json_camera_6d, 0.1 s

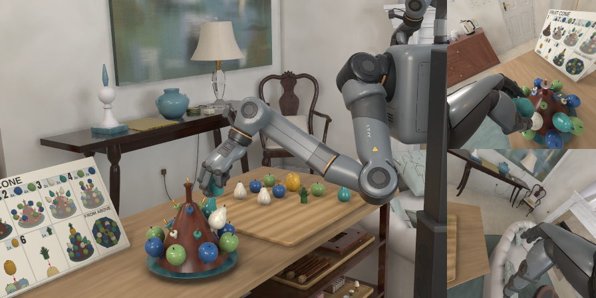R 619 -317 1863, 4 97 23, -4 -22 97, 96, tips 17 -13 122, 29 106 123, 6 107 125, -18 107 121. L -22 97 1398, -7 83 56, 71 -35 61, 40, tips 17 -17 124, 26 -73 125, 6 -74 125, -14 -42 57. Base. Camera 645, -4 -97 -23
{"right": {"position": [0.619, -0.317, 1.863], "rotation": [-0.998, 0.049, -0.034, -0.045, -0.225, 0.973], "gripper": 0.096, "thumb": [0.017, -0.013, 0.122], "index": [0.029, 0.106, 0.123], "middle": [0.006, 0.107, 0.125], "ring": [-0.018, 0.107, 0.121]}, "left": {"position": [-0.022, 0.097, 1.398], "rotation": [-0.702, -0.436, 0.563, 0.709, -0.353, 0.611], "gripper": 0.040, "thumb": [0.017, -0.017, 0.124], "index": [0.026, -0.073, 0.125], "middle": [0.006, -0.074, 0.125], "ring": [-0.014, -0.042, 0.057]}, "base": [0.000, 0.000, 0.000]}

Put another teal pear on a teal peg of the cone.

{"right": {"position": [0.620, -0.317, 1.866], "rotation": [-0.998, 0.049, -0.034, -0.044, -0.224, 0.974], "gripper": 0.096, "thumb": [0.017, -0.013, 0.122], "index": [0.029, 0.106, 0.124], "middle": [0.006, 0.107, 0.125], "ring": [-0.018, 0.107, 0.121]}, "left": {"position": [-0.047, 0.111, 1.359], "rotation": [-0.720, -0.463, 0.517, 0.687, -0.372, 0.624], "gripper": 0.025, "thumb": [0.019, -0.034, 0.121], "index": [0.025, -0.065, 0.124], "middle": [0.006, -0.065, 0.123], "ring": [-0.013, -0.043, 0.057]}, "base": [0.000, 0.000, 0.000]}
